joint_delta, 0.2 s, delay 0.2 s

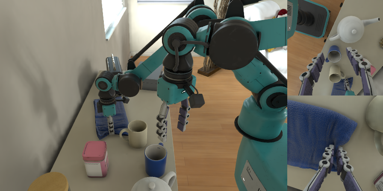R joints 15 50 135 0 90 -22, 616 -333 23, 0 0 -100, -13 99 0, 7. L joints -27 3 107 0 90 -33, 420 -18 287, 0 0 -100, 86 51 0, 59. Torso joints 158. Camera 540 405 677, -8 -84 -54, -99 10 -1

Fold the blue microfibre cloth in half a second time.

R503440433501500499501 L498498499500500501500
